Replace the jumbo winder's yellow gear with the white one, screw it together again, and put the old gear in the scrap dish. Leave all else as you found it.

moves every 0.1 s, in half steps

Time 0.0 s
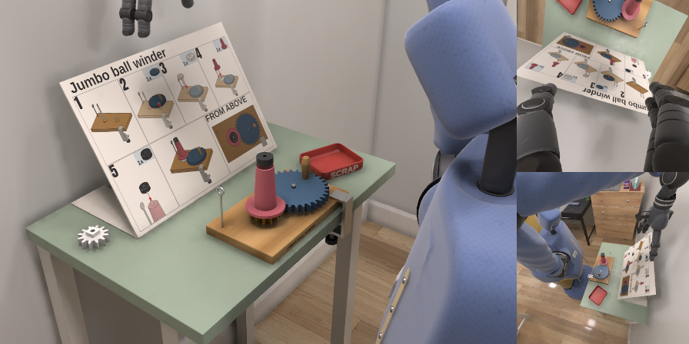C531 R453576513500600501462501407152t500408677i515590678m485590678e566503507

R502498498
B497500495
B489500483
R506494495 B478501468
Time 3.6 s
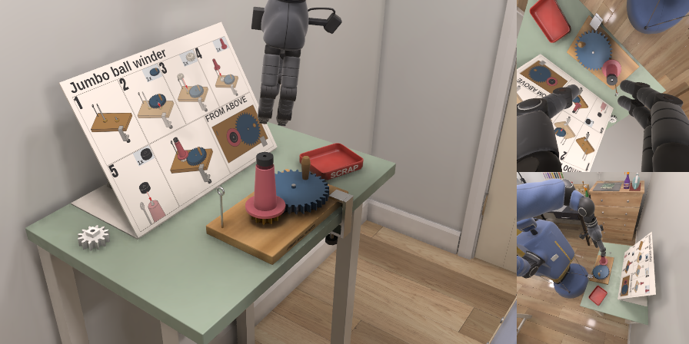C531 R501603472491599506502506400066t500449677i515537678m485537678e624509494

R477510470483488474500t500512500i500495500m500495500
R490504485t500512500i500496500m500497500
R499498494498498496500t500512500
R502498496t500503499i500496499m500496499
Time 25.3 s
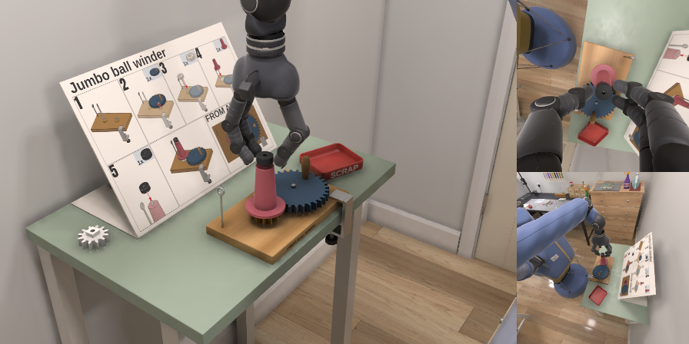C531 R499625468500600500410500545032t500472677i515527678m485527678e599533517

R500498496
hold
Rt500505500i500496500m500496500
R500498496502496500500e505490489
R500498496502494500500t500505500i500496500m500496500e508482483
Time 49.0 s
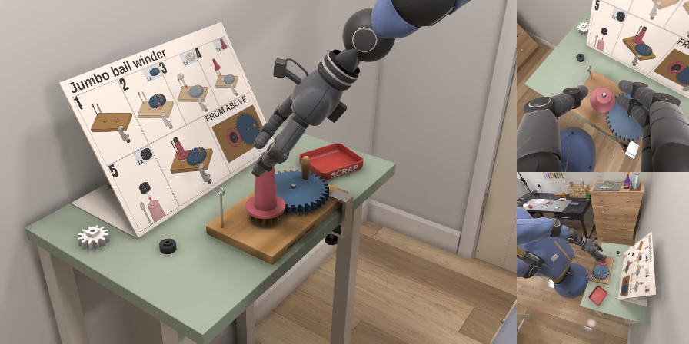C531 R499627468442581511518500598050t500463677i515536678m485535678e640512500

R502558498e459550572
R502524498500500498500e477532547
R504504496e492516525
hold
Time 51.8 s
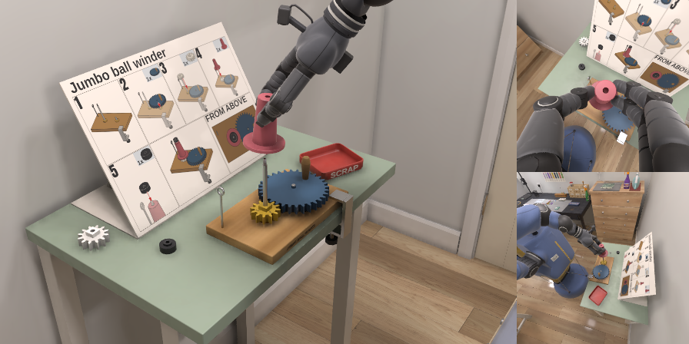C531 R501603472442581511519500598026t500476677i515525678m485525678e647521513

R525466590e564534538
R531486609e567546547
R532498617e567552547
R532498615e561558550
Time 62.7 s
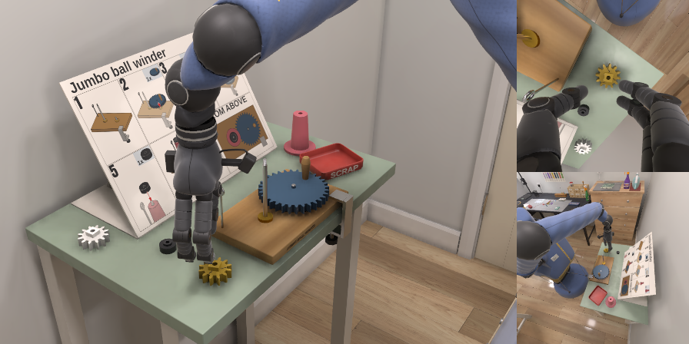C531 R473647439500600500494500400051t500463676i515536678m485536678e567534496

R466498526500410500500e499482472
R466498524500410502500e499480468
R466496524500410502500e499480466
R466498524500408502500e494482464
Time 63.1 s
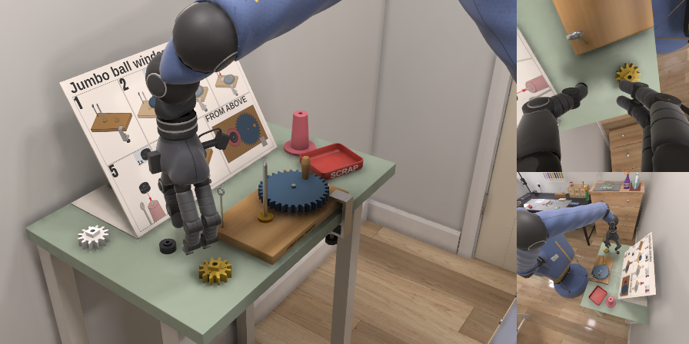C531 R466647445501600500558499419051t500462676i515536678m485536678e567530488

R464498526500408502500e494482460
R466498526502408502500
R468498523502412502500
R476498517500434502500
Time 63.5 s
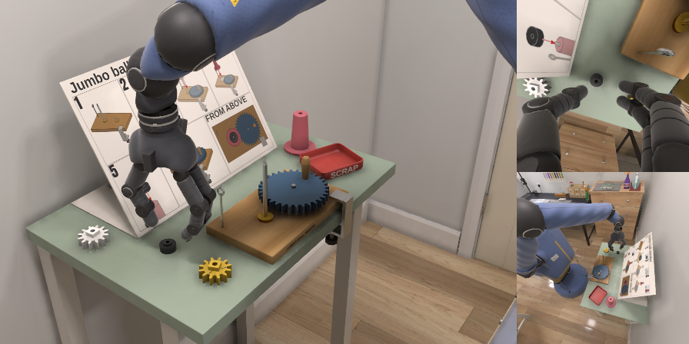C531 R458647451501600500597499475051t500462676i515536678m485536678e566526479

R485498510500458502500
R492498505500478502500
R496498500500490502500
hold
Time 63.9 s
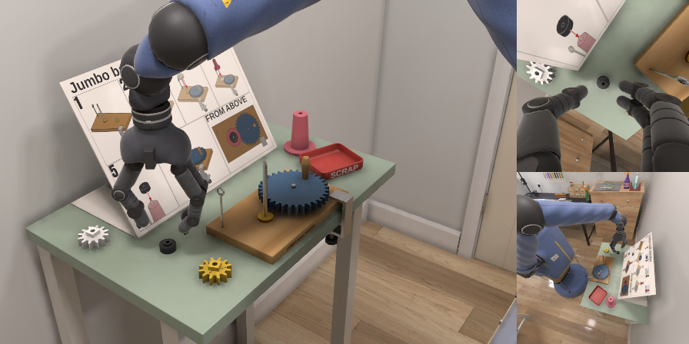C531 R456647453500600500600500496051t500462676i515536678m485536678e565525477

hold
hold
R500520500t500505500i500495500m500495500
R500544500
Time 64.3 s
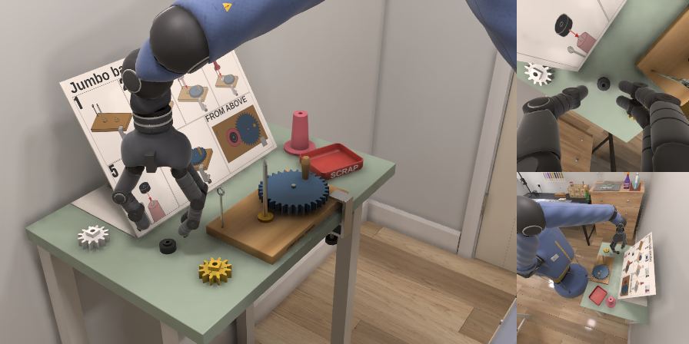C531 R456650453500600500600500496047t500464676i515534678m485534678e565526477

R500552500e477522510
R500544498t500504500i500496500m500496500
R502526496i500498500m500498500
R502512498i500498500m500498500
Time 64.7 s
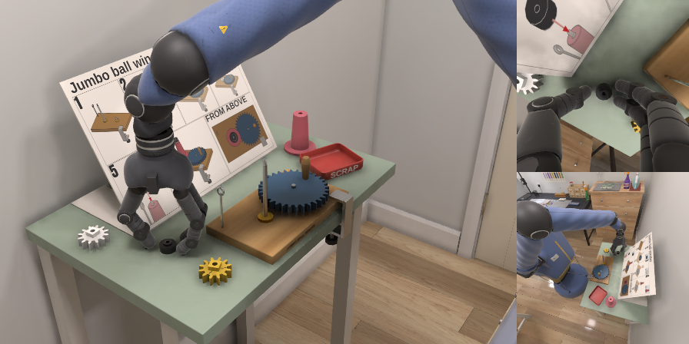C531 R456659453500600500600500496038t500469676i515530678m485530678e561529480

R500500498t500502500m500498500
R500500498t500505499i500496500m500496500
Rt500508498i500494499m500494499
hold
Rt500501501i500498501m500497501
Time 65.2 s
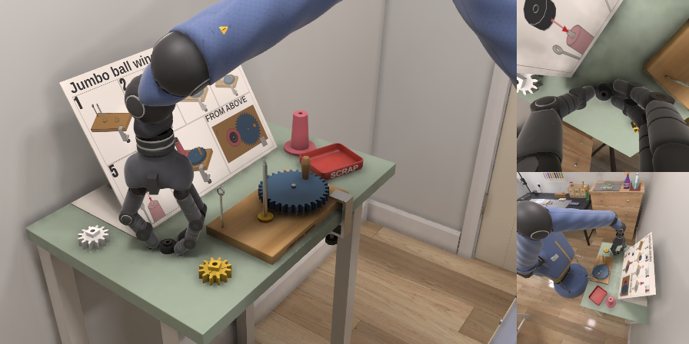C531 R456659453500600500600500496027t500476675i515525677m485525677e561530480

Rt500501502i500497501m500497501
Rt500501502m500497501
Rt500504500i500496500m500495500
Rt500505500i500495500m500495500
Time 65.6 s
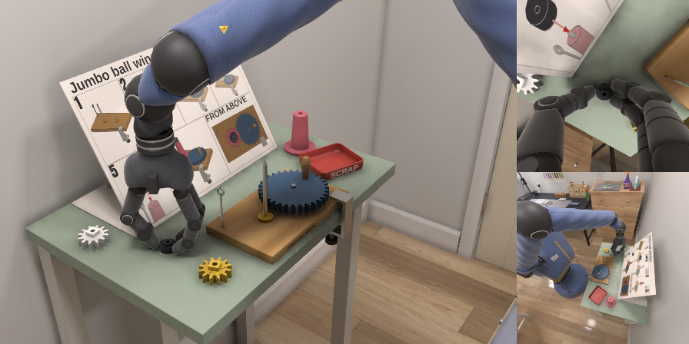C531 R456659453500600500600500496024t500476677i515523678m485523678e561530480

Rt500501500i500495500m500500499
Ri500496500
Rt500502499i500499500m500498499
Rt500505498i500498499m500495499
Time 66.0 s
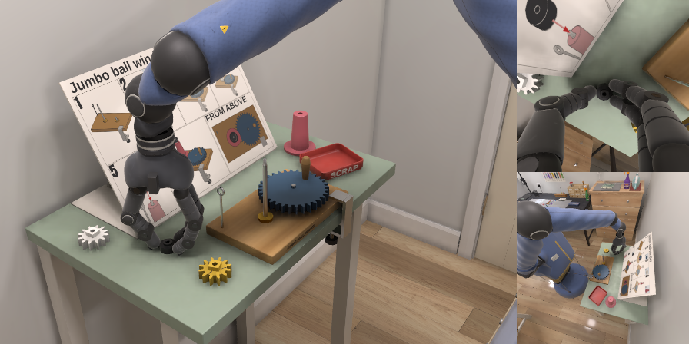C531 R456659453500600500600500496022t500477677i515520678m485523678e561529480

Rt500508498i500496499m500493499
R500496498t500509497i500495498m500492498
R500470498
R502438498i500495498
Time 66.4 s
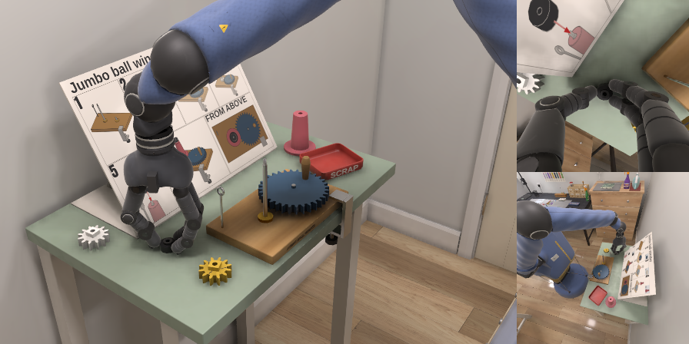C531 R455657453500600500600500496019t500479677i515519678m485522678e562529479

R502400496
R502378496
R504366498500494500500e541450446
R512368501500482498500
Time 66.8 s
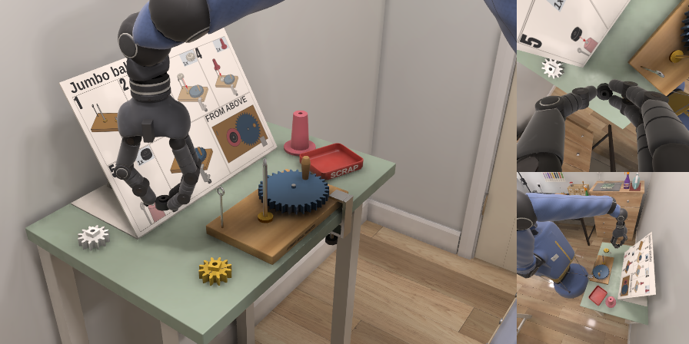C531 R456632453499600500600501498019t500479676i515519678m485522678e571519471

R535390509502452498500
R556420516502422500500
R568458521500406500500
R571486523500400500500
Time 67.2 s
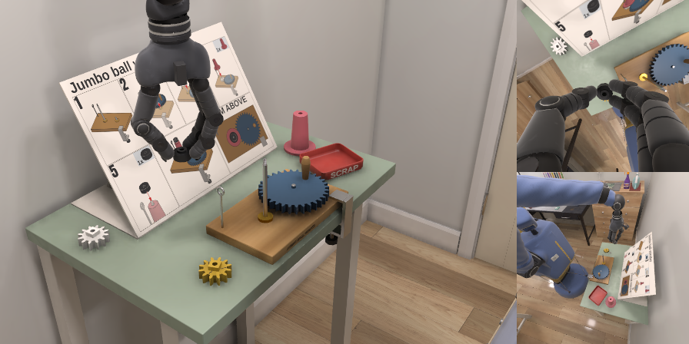C531 R466614457499600500588500547019t500479676i515519678m485522678e587507462

R571498523500398500500
R572498521500398500500
R572498519500396500500
R572498521500396500500e560472458
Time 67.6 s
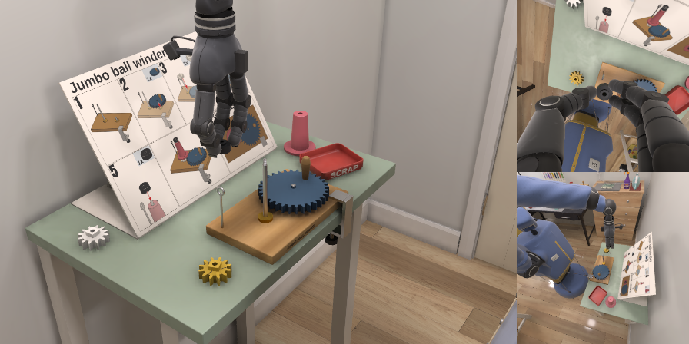C531 R482614462499600500529500596019t500479676i515519678m485522678e603500457

R570498521502398498500e555476452
R568502519502402500500e550482461
R554520515500422500500e536492496
R537534510500446498500e515502531
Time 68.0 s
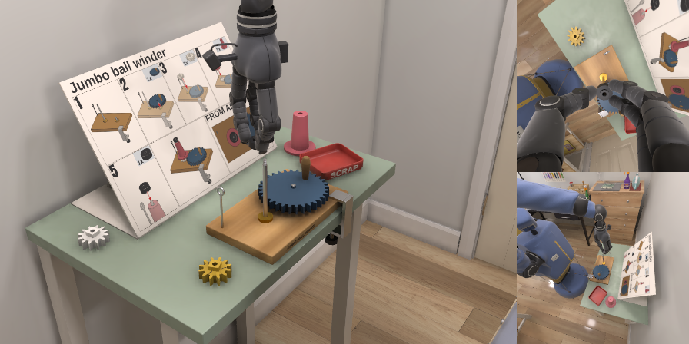C531 R496616467499600500460499592019t500479676i515519678m485522678e615496450

R519530506500472498500e502506538
R504514500e497506528
R500502496
hold
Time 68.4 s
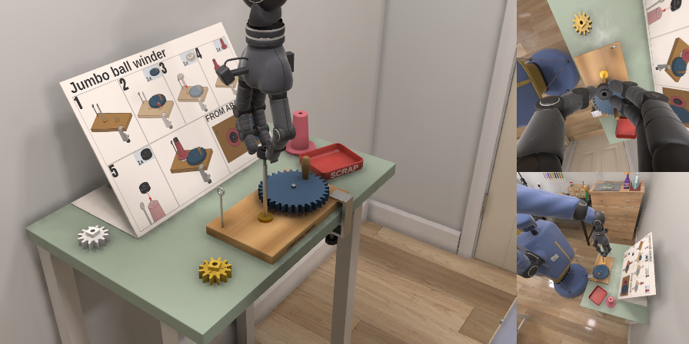C531 R499621468500600500449500586019t500479676i515519678m485522678e615497456

hold
hold
R500500498e497504512
R498504496e494506521
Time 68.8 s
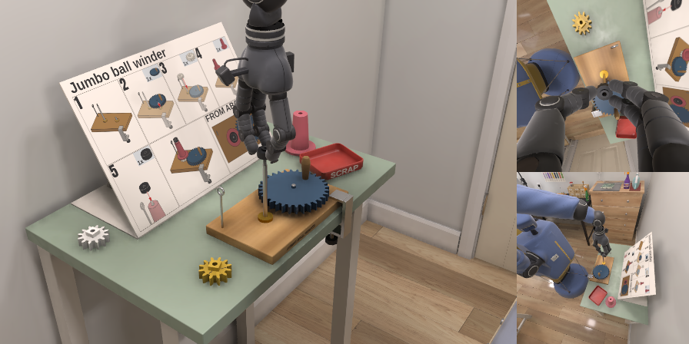C531 R499621468500600500449500586019t500479676i515519678m485522678e615497456

R498508498e494506521
R500508496e494506519
R502508496e494506519
R500510496e494504519
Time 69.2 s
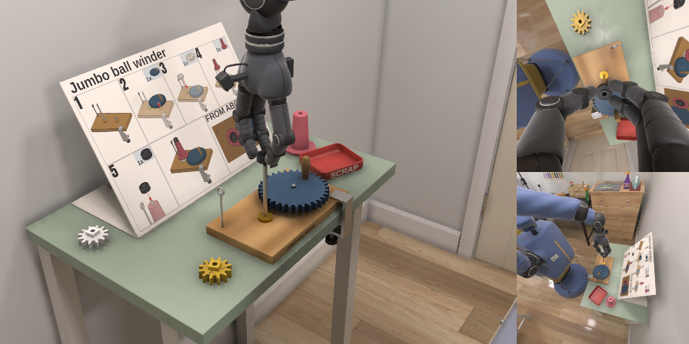C531 R499623468500600500449500586019t500479676i515519678m485522678e614498460

R500510498e492506517
R500508498e494506517
R500508498e494506517
R500506498e495504513
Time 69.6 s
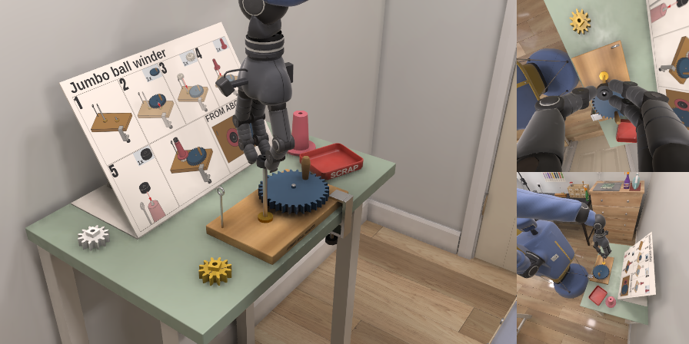C531 R499625468500600500449500586019t500479676i515519677m485522678e613499464

R500498498e498500500
hold
hold
hold
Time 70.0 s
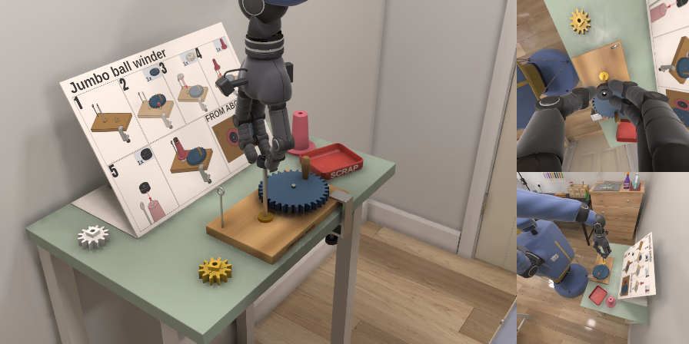C531 R499625468500600500449500586019t500479676i515519677m485522678e613499463

hold
hold
R500498498t500506498i500496499m500494499e499504512
R500496498t500502499i500499499m500498499e500506520
Rt500499500i500501500m500501500e498506522
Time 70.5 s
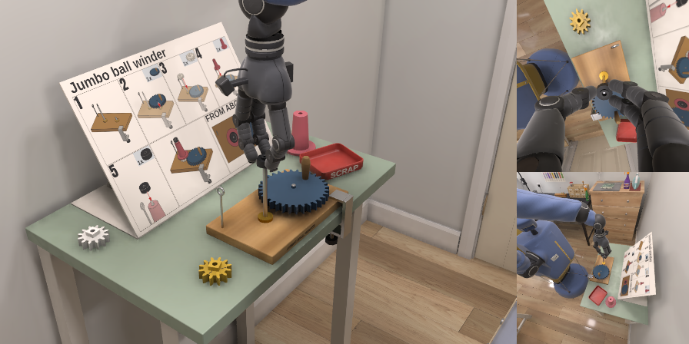C531 R499625468500600500449500586020t500478677i515519677m485522678e614500465

R500496496t500498500i500502500m500502500e500506524
R502496496498498504500t500497500i500503500m500504500e512510541
R504496498495500511500t500496500i500505500m500504500e528516561
R506498499490500517500t500489500i500512500m500511500e543526590
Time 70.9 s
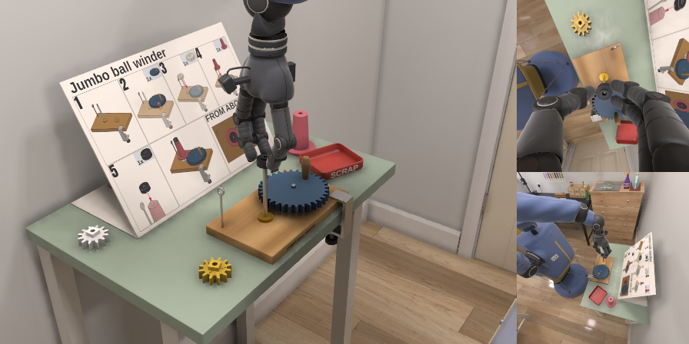C531 R499625468496600498449500586026t500475677i515522677m485525678e617502474

R506500501486500522500t500488500i500514501m500511500e556540615
R506500501485500526500t500490500m500509500e563552626
R506500501485500528500
R506500501483500530500
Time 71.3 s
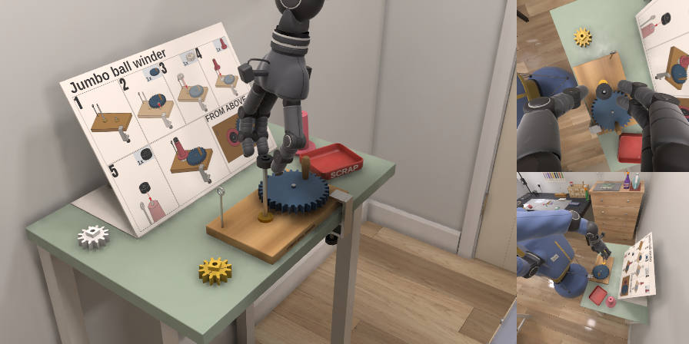C531 R500625469478597487449500586050t500463677i515535678m485536678e630511497

R506502497481500532500
R508504499479500532500i500501500
R508504501479500534500
R506504501479500534500e573592601
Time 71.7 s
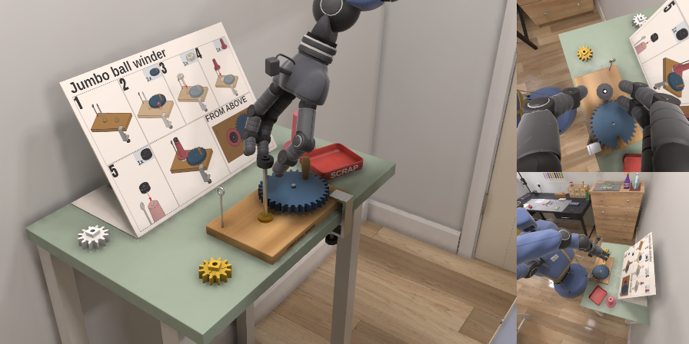C531 R500626469456586474449500586051t500462677i515536678m485536678e646524517

R506502499479500534500e565608606
R506504499479500534500
R506504499481498534500
R504506498481498532500
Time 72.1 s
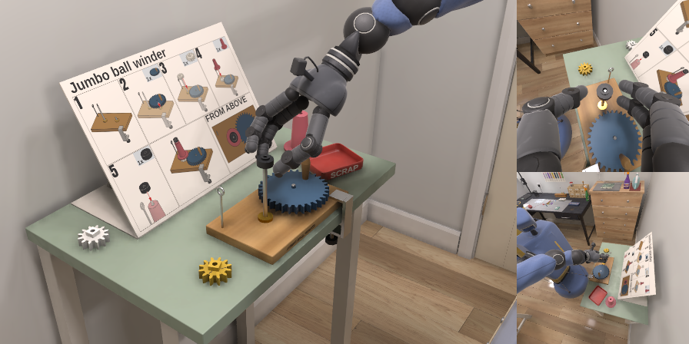C531 R501626469437568463449499586052t500462677i515536678m485536678e659545536

R502506500479500532500
R504506500479500534500
R504504500479500534500e543602552
R502506498479500534500
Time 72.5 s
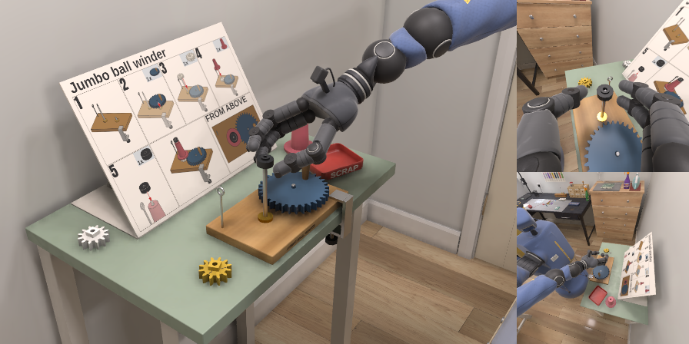C531 R501627469423545455449500586052t500462677i515536678m485536678e668565548

R502506496479498534500
R502506498479498534500
R500506498479500534500e507588533
R497506490483498528500e481516510
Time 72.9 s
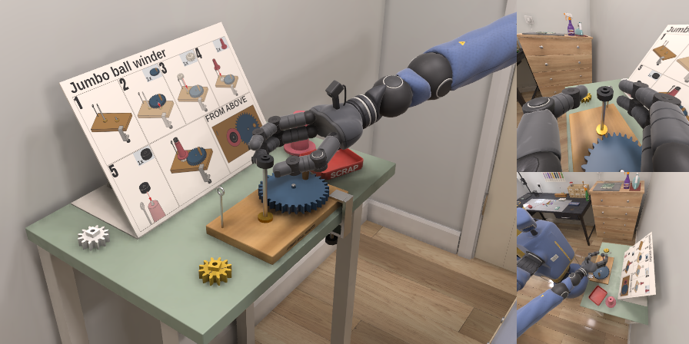C531 R501628469415518450449500586052t500462677i515536678m485536678e671584556

R494504482490496517500e458438484
R497500490495498511500e450392463
R503498506497502506500e464404459
hold
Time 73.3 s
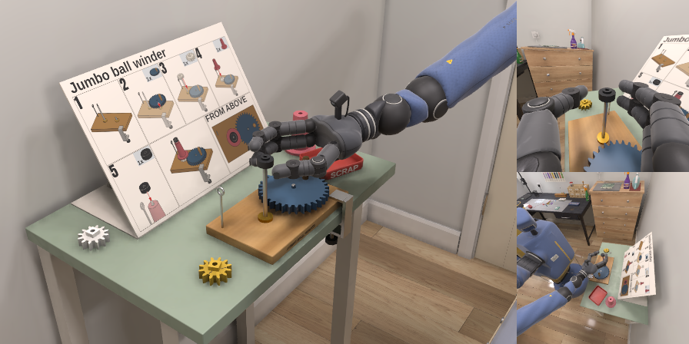C531 R501629468414508449449500586052t500462677i515536678m485536678e662566549

hold
hold
hold
hold
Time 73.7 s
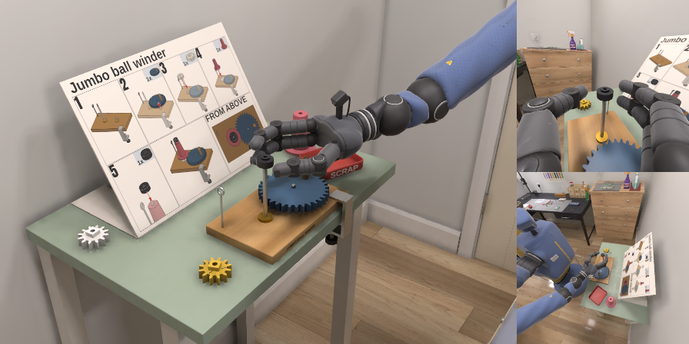C531 R501629469414507449449500586052t500462677i515536678m485536678e661565549

hold
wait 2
R500498496t500508500i500492500m500492500
Rt500512500i500488500m500488500
Rt500512500i500488500m500488500
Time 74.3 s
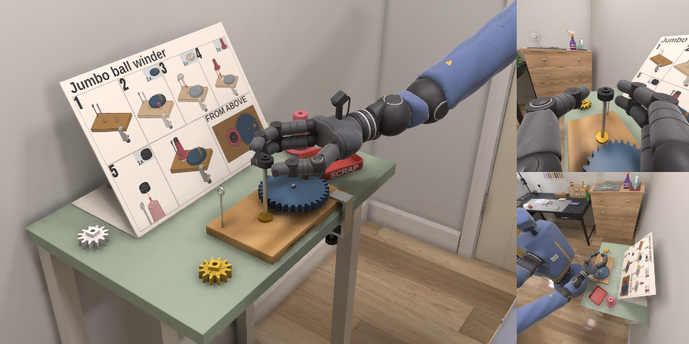C531 R501629469414507449449500586040t500468677i515531678m485531678e661565549

Rt500512500i500487500m500487500
Rt500502499i500498499m500498499
Rt500501499i500499499m500499499
Rt500505499i500496499m500496499
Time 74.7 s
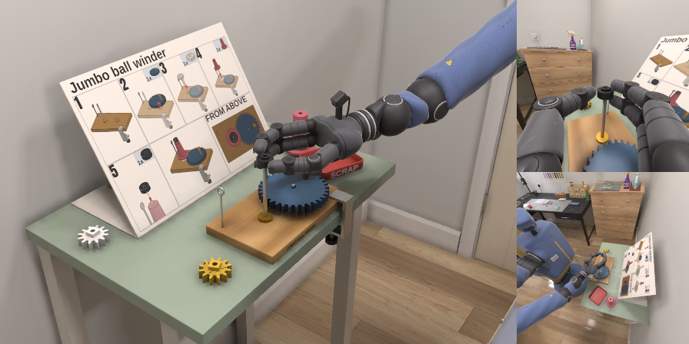C531 R501629469414507449449500586024t500476676i515523678m485523678e661565549

Rt500506499
hold
hold
hold
